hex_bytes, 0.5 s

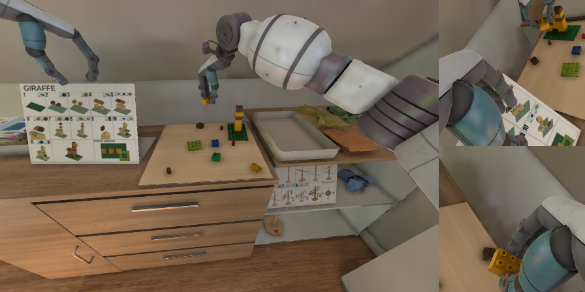R -41 204 622, 0 100 1, -58 -1 82, 26, tips 21 35 153, 30 81 154, 6 82 154. L -400 85 446, 0 100 -2, -60 -1 -80, 46, tips 22 -25 153, 29 -91 154, 5 -91 154. Base. Camera 1249, 0 59 80, 100 0 0

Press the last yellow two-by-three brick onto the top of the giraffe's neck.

5D06AE7C780C7FD371E928008008008008008008008008008008008008008008009DF800800800800800800800800800800800800
